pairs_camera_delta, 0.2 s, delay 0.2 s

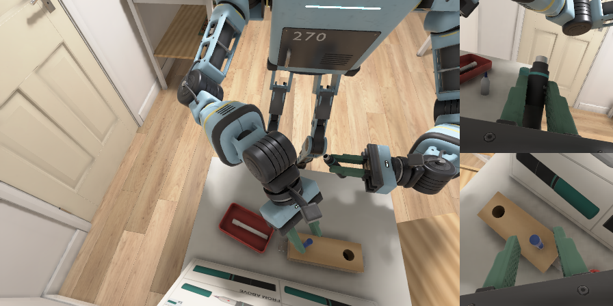R 161 177 469, 45 82 36, -78 56 -30, 40. L 261 26 562, -98 -11 18, 19 -84 52, 22. Base. Camera 614, -6 -53 -85

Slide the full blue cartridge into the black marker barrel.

R: position x=+5 y=+8 z=+12 rotation rx=+0.2 ry=-0.2 rz=+0.2 | L: position x=+0 y=+0 z=+0 grip=-22 | base forward=+0 left=+0 turn_left=+0.0
